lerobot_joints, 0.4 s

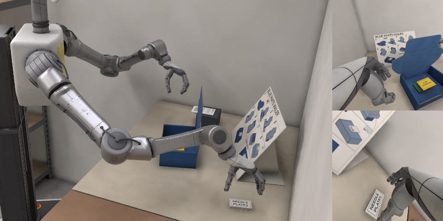R joints 40 44 -25 67 29 -61 30, 788 -518 858, 3 -12 -99, 96 -26 6, 101, tips 9 -7 134, 25 109 136, 7 110 135, -11 110 131. L joints 40 39 -29 117 53 -75 56, 644 94 990, -11 -49 -87, -98 22 0, 44, tips 14 -21 134, 25 -81 135, 6 -81 135, -11 -82 132. Torso joints 716. Base. Camera 288 -1605 1696, 16 89 -43, 99 -16 5
{"right_j1.pos": 40.3, "right_j2.pos": 44.4, "right_j3.pos": -25.1, "right_j4.pos": 67.3, "right_j5.pos": 28.7, "right_j6.pos": -61.2, "right_j7.pos": 30.4, "right_grip.pos": 97, "right_thumb_x.pos": 9.1, "right_thumb_y.pos": -7.3, "right_thumb_z.pos": 133.8, "right_index_x.pos": 24.9, "right_index_y.pos": 109.5, "right_index_z.pos": 135.5, "right_middle_x.pos": 6.6, "right_middle_y.pos": 109.6, "right_middle_z.pos": 135.4, "right_ring_x.pos": -11.0, "right_ring_y.pos": 110.0, "right_ring_z.pos": 131.5, "left_j1.pos": 39.7, "left_j2.pos": 38.8, "left_j3.pos": -29.2, "left_j4.pos": 117.1, "left_j5.pos": 52.5, "left_j6.pos": -74.5, "left_j7.pos": 56.4, "left_grip.pos": 42, "left_thumb_x.pos": 13.7, "left_thumb_y.pos": -20.7, "left_thumb_z.pos": 134.0, "left_index_x.pos": 25.0, "left_index_y.pos": -80.6, "left_index_z.pos": 135.2, "left_middle_x.pos": 6.4, "left_middle_y.pos": -81.3, "left_middle_z.pos": 135.4, "left_ring_x.pos": -11.2, "left_ring_y.pos": -81.5, "left_ring_z.pos": 131.5, "t1.pos": 715.8, "forward.pos": 0.0, "left.pos": 0.0, "turn_left.pos": 0.0}

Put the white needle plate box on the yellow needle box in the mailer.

{"right_j1.pos": 40.3, "right_j2.pos": 41.0, "right_j3.pos": -26.6, "right_j4.pos": 59.6, "right_j5.pos": 28.6, "right_j6.pos": -55.8, "right_j7.pos": 28.8, "right_grip.pos": 87, "right_thumb_x.pos": 9.6, "right_thumb_y.pos": -0.4, "right_thumb_z.pos": 135.0, "right_index_x.pos": 24.9, "right_index_y.pos": 104.5, "right_index_z.pos": 135.5, "right_middle_x.pos": 6.6, "right_middle_y.pos": 104.6, "right_middle_z.pos": 135.4, "right_ring_x.pos": -11.0, "right_ring_y.pos": 106.0, "right_ring_z.pos": 131.5, "left_j1.pos": 39.7, "left_j2.pos": 38.8, "left_j3.pos": -29.2, "left_j4.pos": 117.2, "left_j5.pos": 52.5, "left_j6.pos": -74.5, "left_j7.pos": 56.4, "left_grip.pos": 42, "left_thumb_x.pos": 13.6, "left_thumb_y.pos": -21.1, "left_thumb_z.pos": 134.0, "left_index_x.pos": 25.1, "left_index_y.pos": -81.0, "left_index_z.pos": 135.2, "left_middle_x.pos": 6.4, "left_middle_y.pos": -81.3, "left_middle_z.pos": 135.5, "left_ring_x.pos": -11.2, "left_ring_y.pos": -81.4, "left_ring_z.pos": 131.5, "t1.pos": 715.8, "forward.pos": 0.0, "left.pos": -0.1, "turn_left.pos": 0.0}
